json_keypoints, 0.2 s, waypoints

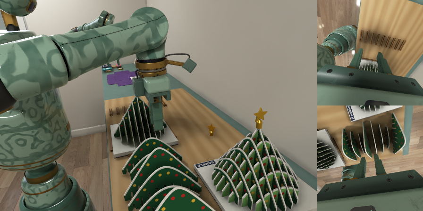R 441 -400 242, 0 1 -100, 0 -100 -1, 24. L 380 280 277, 0 0 -100, 100 0 0, 40. Base. Camera 348 -852 472, 20 90 -38, 97 -25 -8
{"right": {"points": [440.7, -402.1, 361.5, 440.9, -378.6, 241.8, 441.1, -422.3, 241.2]}, "left": {"points": [379.7, 280.4, 397.0, 410.2, 280.2, 277.1, 349.9, 279.9, 277.0]}, "base": [0.0, 0.0, 0.000]}

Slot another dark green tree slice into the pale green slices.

{"right": {"points": [442.1, -452.5, 352.1, 442.4, -430.2, 232.1, 442.5, -474.0, 232.0]}, "left": {"points": [379.6, 281.1, 397.0, 410.3, 280.2, 277.2, 350.0, 280.0, 276.8]}, "base": [-0.1, 0.1, 0.000]}
